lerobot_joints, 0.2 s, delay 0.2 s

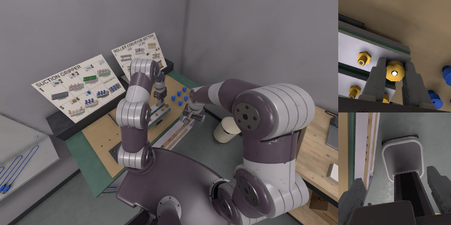R joints -38 15 17 105 0 43 38, 348 36 1062, 0 0 -100, 0 -100 0, 94. L joints 14 35 26 79 0 41 -115, 495 297 959, -1 0 -100, 98 -19 -1, 27. Torso joints 769. Base. Camera 8 29 1632, 51 21 -83, 38 -92 0
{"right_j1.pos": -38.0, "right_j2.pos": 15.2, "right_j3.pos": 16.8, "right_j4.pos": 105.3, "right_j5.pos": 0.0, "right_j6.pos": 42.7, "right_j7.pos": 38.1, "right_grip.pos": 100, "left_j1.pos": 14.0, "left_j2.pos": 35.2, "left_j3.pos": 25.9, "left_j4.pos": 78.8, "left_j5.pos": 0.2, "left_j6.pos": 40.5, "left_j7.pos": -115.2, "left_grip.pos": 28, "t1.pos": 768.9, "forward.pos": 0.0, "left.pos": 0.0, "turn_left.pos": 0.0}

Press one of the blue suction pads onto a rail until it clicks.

{"right_j1.pos": -38.0, "right_j2.pos": 15.2, "right_j3.pos": 16.8, "right_j4.pos": 105.4, "right_j5.pos": -0.1, "right_j6.pos": 42.7, "right_j7.pos": 38.1, "right_grip.pos": 100, "left_j1.pos": 14.0, "left_j2.pos": 35.2, "left_j3.pos": 25.9, "left_j4.pos": 78.8, "left_j5.pos": 0.3, "left_j6.pos": 40.6, "left_j7.pos": -115.2, "left_grip.pos": 39, "t1.pos": 768.9, "forward.pos": 0.0, "left.pos": -0.1, "turn_left.pos": 0.0}
